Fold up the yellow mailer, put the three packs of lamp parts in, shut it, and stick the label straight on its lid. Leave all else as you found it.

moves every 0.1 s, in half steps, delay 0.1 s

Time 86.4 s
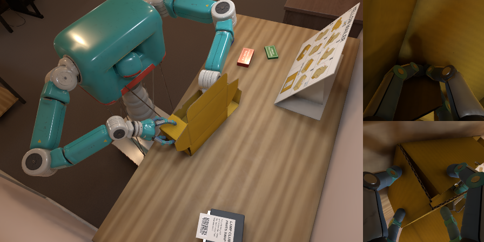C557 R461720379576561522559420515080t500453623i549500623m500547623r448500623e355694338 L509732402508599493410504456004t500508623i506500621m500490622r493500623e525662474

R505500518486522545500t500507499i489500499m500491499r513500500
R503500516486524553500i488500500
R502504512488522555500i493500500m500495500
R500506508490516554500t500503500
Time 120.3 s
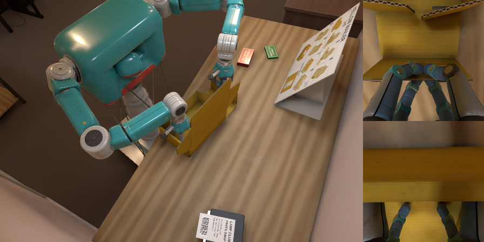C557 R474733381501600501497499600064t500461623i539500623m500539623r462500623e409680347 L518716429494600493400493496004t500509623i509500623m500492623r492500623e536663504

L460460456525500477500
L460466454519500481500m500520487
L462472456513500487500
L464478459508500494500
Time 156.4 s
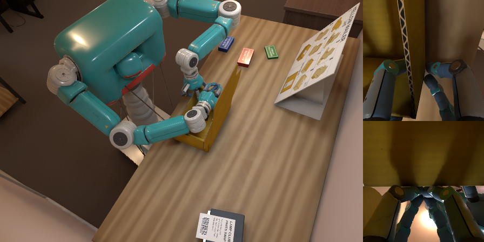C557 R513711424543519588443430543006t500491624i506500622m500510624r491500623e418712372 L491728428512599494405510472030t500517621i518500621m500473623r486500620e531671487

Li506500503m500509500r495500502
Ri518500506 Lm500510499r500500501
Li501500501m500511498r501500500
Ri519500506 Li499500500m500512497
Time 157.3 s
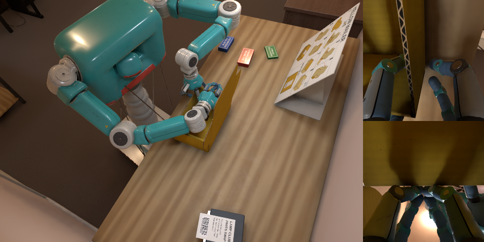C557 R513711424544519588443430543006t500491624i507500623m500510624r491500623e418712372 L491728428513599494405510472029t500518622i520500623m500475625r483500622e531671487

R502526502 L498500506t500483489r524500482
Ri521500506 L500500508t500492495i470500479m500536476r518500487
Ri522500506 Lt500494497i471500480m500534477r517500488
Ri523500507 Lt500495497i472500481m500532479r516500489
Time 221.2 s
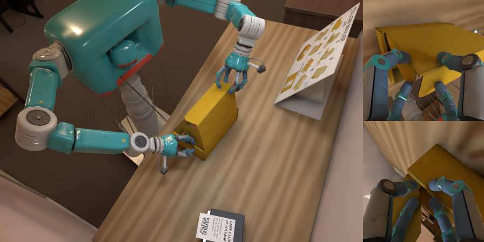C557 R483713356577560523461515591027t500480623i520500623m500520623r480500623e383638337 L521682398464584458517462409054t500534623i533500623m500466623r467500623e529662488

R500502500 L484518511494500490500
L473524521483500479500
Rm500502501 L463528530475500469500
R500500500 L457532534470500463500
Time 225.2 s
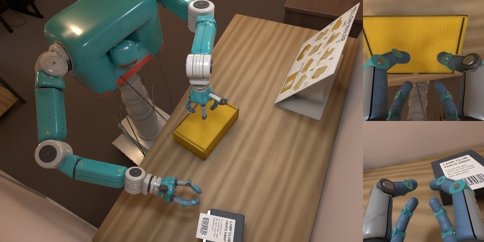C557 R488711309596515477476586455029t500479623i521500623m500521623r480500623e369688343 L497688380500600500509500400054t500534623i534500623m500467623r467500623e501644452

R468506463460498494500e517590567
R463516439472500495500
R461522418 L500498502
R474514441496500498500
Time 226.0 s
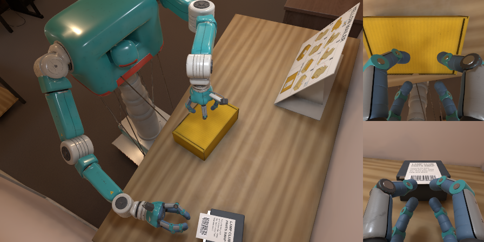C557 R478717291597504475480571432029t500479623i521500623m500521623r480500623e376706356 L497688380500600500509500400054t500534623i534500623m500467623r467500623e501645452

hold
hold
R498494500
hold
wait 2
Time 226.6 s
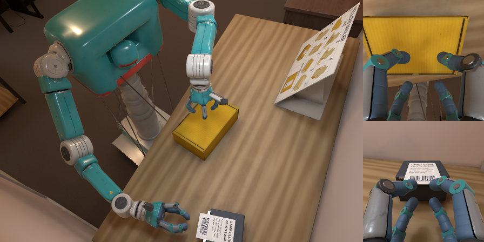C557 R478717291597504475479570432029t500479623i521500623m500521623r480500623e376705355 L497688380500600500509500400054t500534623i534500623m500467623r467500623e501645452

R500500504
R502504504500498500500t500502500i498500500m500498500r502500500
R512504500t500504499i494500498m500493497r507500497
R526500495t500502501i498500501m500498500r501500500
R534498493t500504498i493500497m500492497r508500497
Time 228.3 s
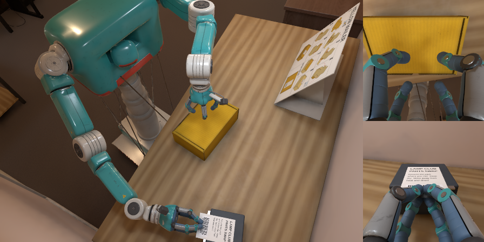C557 R489718288597504476480570432003t500491623i507500625m500508624r491500624e392698355 L497688380500600500509500400054t500534623i534500623m500467623r467500623e501645452

R484464505t500517489i476500482m500477483r524500483
R482452507
R487440519500504500500m500479485
R493434534500510502500
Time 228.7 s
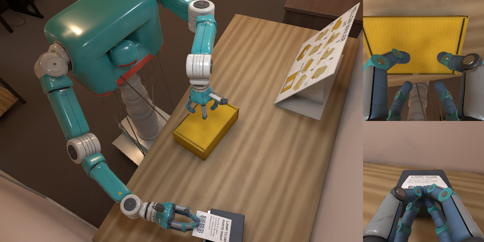C557 R487711289597504476480570432000t500494622i506500623m500506622r494500622e384700353 L497688380500600500509500400054t500534623i534500623m500467623r467500623e501645452

R496438546500510502500
R498460550502506500500
R498484550502504498500
R494494546502504500500e472418461
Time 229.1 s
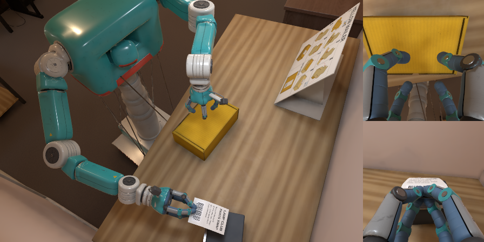C557 R485700297595505470475570433000t500494622i506500623m500506622r494500622e369691344 L497688380500600500509500400054t500534623i534500623m500467623r467500623e501644452

R492496542502506502500r522500485e483434473
R492496544500506502500e491454482
R492496558500506502500e494462488
R492494588502510502500e498464490
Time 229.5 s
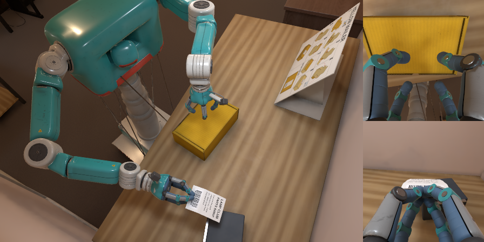C557 R484699307594506466472571435000t500494622i506500623m500506622r494500622e365677338 L497688380500600500509500400054t500534623i534500623m500467623r467500623e501645452

R487496617502514502500e506476494
R485498627500516504500e514492497
R485496629500516504500e528514505
R487494629502516504500
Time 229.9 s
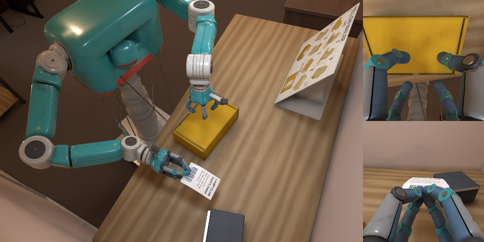C557 R481699329590508457464571439000t500494622i506500623m500506622r494500622e366671336 L497688380500600500509500400054t500534623i534500623m500467623r467500623e501645452

R489496627502516502500
R495500626502514502500
R501506626502516502500
R511510624500516502500
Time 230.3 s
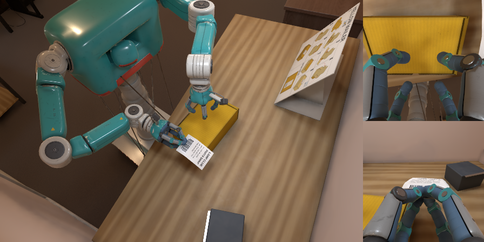C557 R479699357584511448456570444000t500494622i506500623m500506622r494500622e377680340 L497688380500600500509500400054t500534623i534500623m500467623r467500623e501644452

R523514621500516504500
R537518619502516504500
R538516598502514502500
R522506555
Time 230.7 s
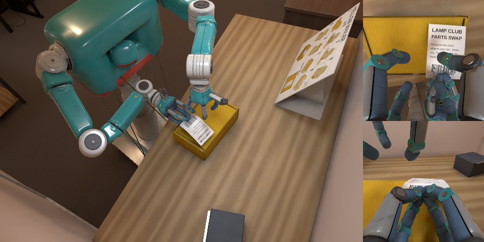C557 R483703383577514438448570451000t500494622i506500623m500506622r494500622e400694357 L497688380500600500509500400054t500534623i534500623m500467623r467500623e501644452

hold
Rt500516489m500480486r521499486
hold
hold
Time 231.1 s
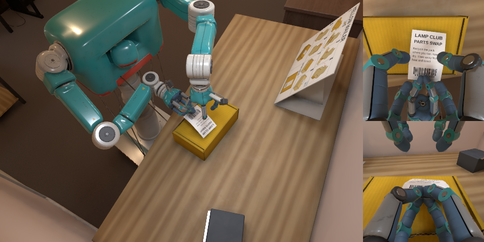C557 R486704390575514436446570453000t500494622i506500623m500506622r494500622e406696363 L497688380500600500509500400054t500534623i534500623m500467623r467500623e501644452

R500500502500494500500
R502502504500488500500
R502500506500484500500
R502500506500484500500
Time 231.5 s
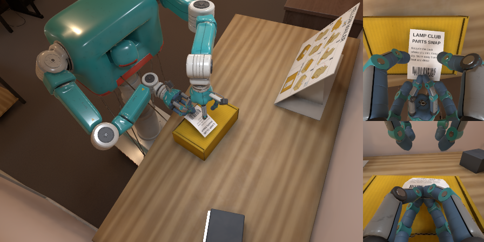C557 R486705390578515439448570450000t500494622i506500623m500506622r494500622e405696362 L497688380500600500509500400054t500534623i534500623m500467623r467500623e501644452

hold
R500498502
hold
hold
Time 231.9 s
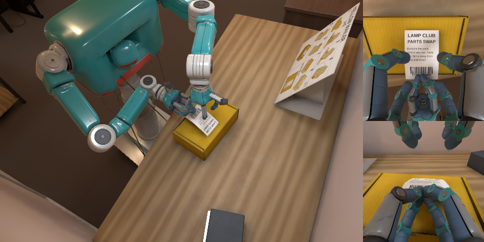C557 R487705391582515445452570447000t500494622i506500623m500506622r494500622e403695360 L497688380500600500509500400054t500534623i534500623m500467623r467500623e501644452

R500502502504498506500 L506524498
R500508502508498512500 L514552493
R500512500513500513500 L516566493
R500516500513500513500 L512564496
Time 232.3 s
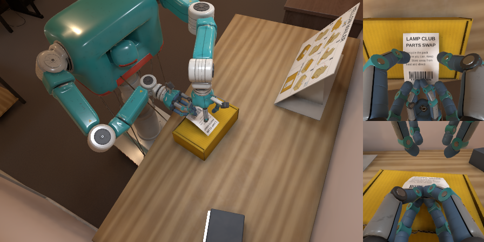C557 R487706391582520446449569448000t500494622i506500623m500506622r494500622e403695360 L498694379500600500509500400054t500534623i534500623m500467623r467500623e501647451

R500516500513500513500 L504564500
R500514500511500514500t500517488i477499482r520499486 L500562502
R500508500506500508500 L500544500
L500524500
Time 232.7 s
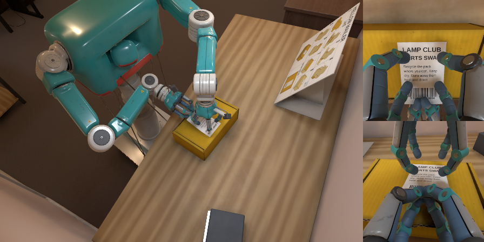C557 R487710391579533448442568455000t500494622i506500623m500506622r494500622e403695360 L500709378500600500509500400054t500534623i534500623m500467623r467500623e500655451

L498514502
L498512502
L498512502
hold
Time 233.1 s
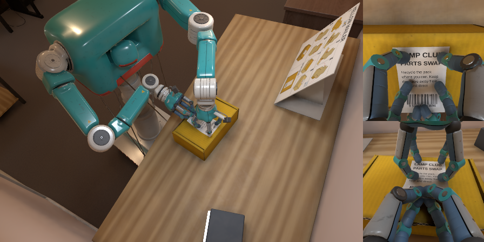C557 R487712391578535449441567456000t500494622i506500623m500506622r494500622e403695360 L500712378499600500509500400054t500534623i534500623m500467623r467500623e500657451

Lm500499501r499500501
hold
Rt500513491i482499488m500485490r516499490
Rt500505497i493500496m500495497r506500497
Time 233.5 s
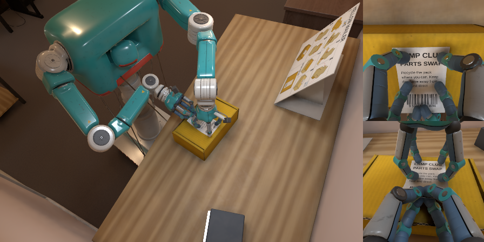C557 R487712391578535449441567456000t500494622i506500623m500506622r494500622e403695360 L500713378499600500509500400054t500534623i534500623m500467622r467500622e499657451

Rt500499500i501500500m500501500r499500500 Lr498500501
Rt500498500i502500500m500502500r498500500
Rt500497499i502500499m500503499r497500499 Lm500498501
Rt500497499i503500499m500503499r497500499 Lm500498501r498500501
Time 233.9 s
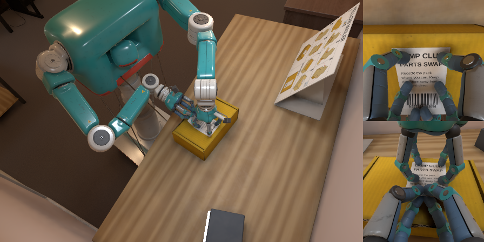C557 R488711391579534449441568456005t500491623i509500624m500509623r492500623e403695360 L500713378499600500509500400054t500534623i533500623m500467623r467500623e499657451

Rt500491499i510500499m500508499r491500499 Lm500498501r499500501
Rt500492500i508500500m500509499r490500500 Li502500501r499500501
Rt500495501m500506501r493500501 Lm500499501
Rm500502501r497500501 Lt500500501
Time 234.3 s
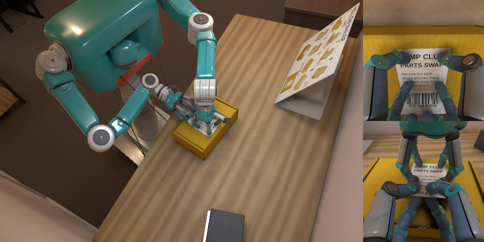C557 R487710391579534449442568455019t500484622i515500622m500516622r485500622e403695360 L500713378500600500509500400055t500534623i532500622m500466623r465500624e500658451

Rm500502502r500500501
R498498500 Li503500501r500500501
R494494502 Li503500501r501500500
R471488515m500502501 Lm500499500
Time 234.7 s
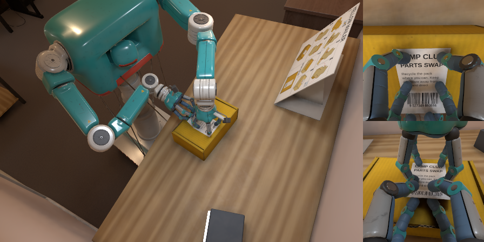C557 R487711391579534449441568455021t500482623i517500623m500517623r482500623e403695360 L500713378500600500509500400055t500534623i533500623m500466624r465500624e500657451

R443484524m500501500 Li503500501m500500499
R434476501m500500499 Lr501500499
R439470467
R442466450 Lt500500499i504500501m500501500
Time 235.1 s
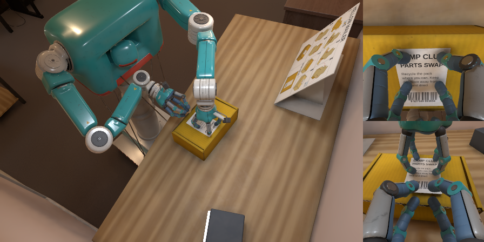C557 R477707393579534449442568455023t500482623i518500623m500518623r482500623e399696358 L500713378500600499509499400055t500534623i533500623m500466623r466500624e500658451

R446468450 L500500502
R467478469 L500488502
L498474504
L485470515i501500500
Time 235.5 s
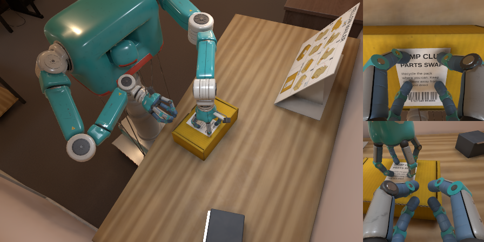C557 R467702384579534449441568456022t500482623i518500623m500518623r482500623e389691349 L500713378500600500509500400054t500533623i535500623m500466623r467500623e500657451

L465478527t500500501i498500500
R498498500 L457496536
L459512536
L473518523
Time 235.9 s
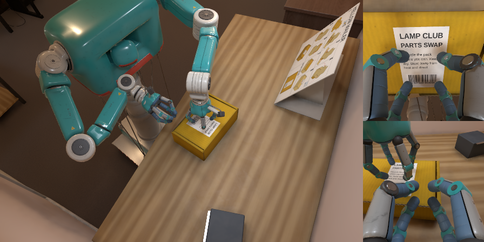C557 R467701384579534449441568456022t500482623i518500623m500518623r482500623e389691349 L494709383500600500509500400054t500534623i535500624m500467623r467500623e505656455

L488518508
L498516502
L500514502
L500510502
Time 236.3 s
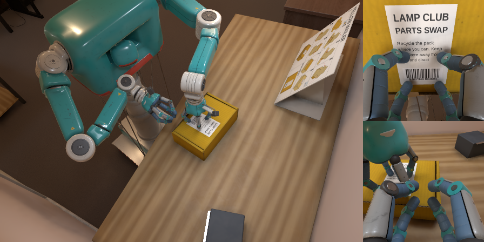C557 R467702383579534449441568456022t500482623i518500623m500518623r482500623e389691349 L491713386500600500509500400054t500534623i534500623m500467623r467500623e507659457

hold
hold
hold
hold
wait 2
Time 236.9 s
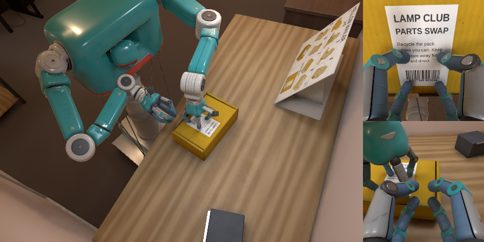C557 R467702384579534449441568456022t500482623i518500623m500518623r482500623e389691349 L491714386501600499509499400054t500533623i534500623m500467623r467500623e507659457

R502498500
Lt500501499
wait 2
Li501500501
R500498498t500496500i505500500m500504500r496500500 L498500500t500499501
R496490490t500489500i511500500m500511500r489500500 L498470502m500499500
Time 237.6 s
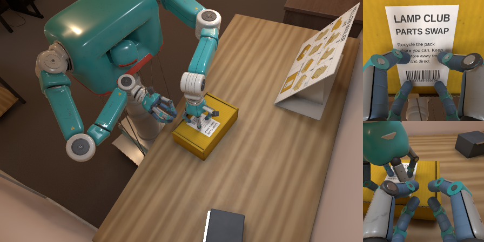C557 R467702384579534449441568456022t500482623i518500623m500518623r482500623e389691349 L491714386501600499509499400054t500534622i533500623m500467623r467500623e507659457

R493478484 L500434504e506474502
R491472482 L511414516
R491474482 L521420531
R491476482 L536436547
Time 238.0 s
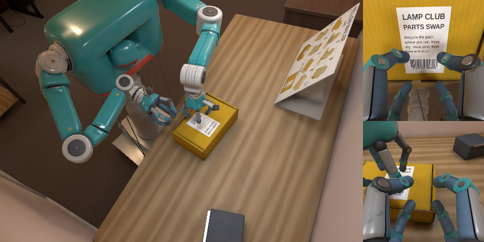C557 R466698380579534449441568456042t500472623i527500623m500527623r473500623e387688346 L492703387500600500509500400054t500533623i534500624m500466623r467500623e509654458

R491474482 L544450558
R491474482 L549460564
R491476482 L547466560
R494484488 L530478539
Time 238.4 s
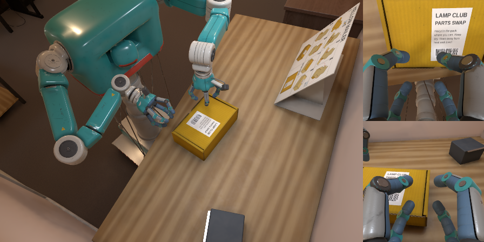C557 R465693376579534449441568456044t500471623i528500623m500529623r471500623e383683343 L501691399500600499509500400054t500533623i534500624m500466623r467500623e519649469

hold
hold
hold
hold
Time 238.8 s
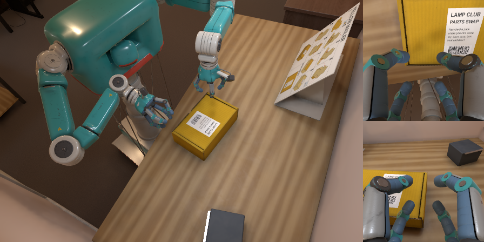C557 R464692374579535449441568456044t500471623i528500623m500529623r471500623e382682342 L505689404500600500509500400054t500533623i534500624m500466623r467500623e522648473

hold
R498498502
R498498504 L498498500
hold
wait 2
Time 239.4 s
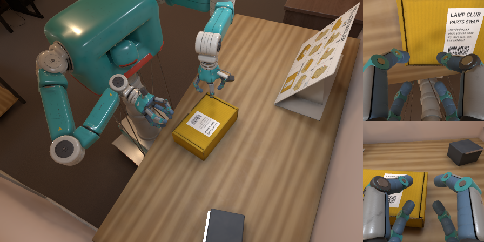C557 R464692375579534449441568456044t500471623i528500623m500529623r471500623e382682342 L505689403500600500509500400054t500533623i534500624m500466623r467500623e522648473

hold
hold
hold
hold
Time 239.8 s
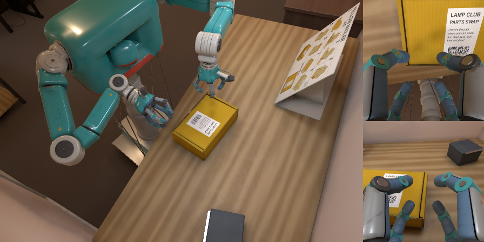C557 R464692375579534449441568456044t500471623i528500623m500529623r471500623e382682342 L505689403500600500509500400054t500533623i534500624m500466623r467500623e522648473

hold
hold
hold
hold
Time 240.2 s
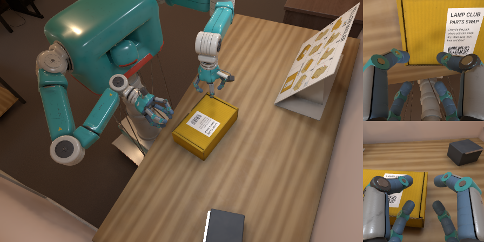C557 R464692375579534449441568456044t500471623i528500623m500529623r471500623e382682342 L505689403500600500509500400054t500533623i534500624m500466623r467500623e522648473

done
